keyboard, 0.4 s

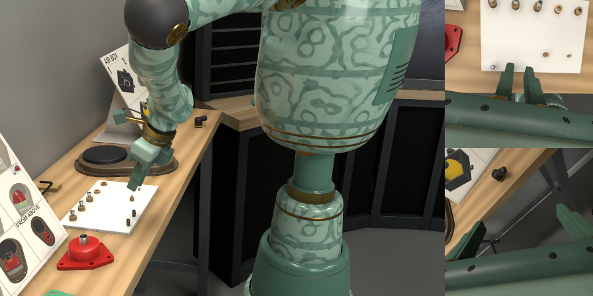R 151 469 1598, -77 62 15, 47 39 79, 110. L -170 472 976, -38 92 13, 32 0 95, 17. Base. Camera 1422, 1 37 93, 100 -4 0

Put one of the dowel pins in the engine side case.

L> d3 f24 s41 i1 q9 j4
